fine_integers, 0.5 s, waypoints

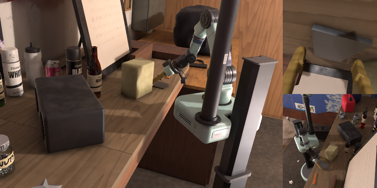R 404 87 27, 58 42 -70, -58 81 0, 90. Camera -681 726 517, 81 -42 -42, -43 -90 7
40432,8746,2677,-7222,22488,3036,9000

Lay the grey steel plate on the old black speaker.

40423,8759,1658,-7253,22558,3021,9000
